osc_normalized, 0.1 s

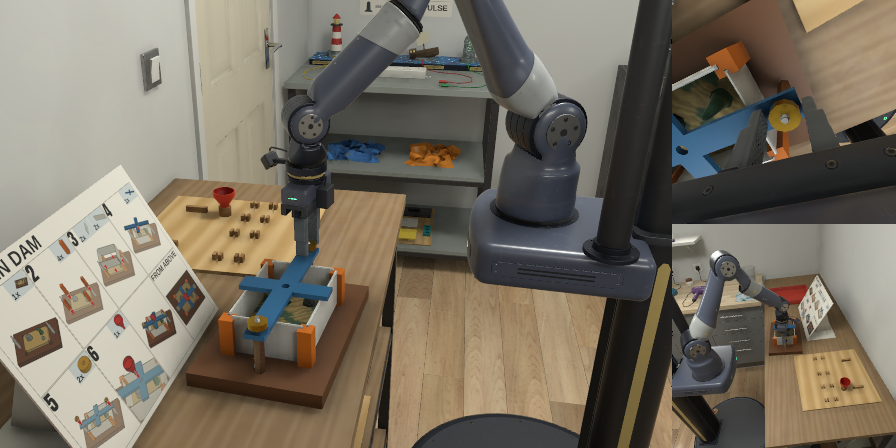R 450 210 954, 0 0 -100, -14 -99 1, 37. Base. Camera 161 1254 1492, 20 -89 -42, -97 -22 1

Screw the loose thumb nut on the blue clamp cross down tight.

[0.000, 0.000, 0.000, -0.002, 0.003, 0.136, 0.32, 0.000, 0.000, 0.000]
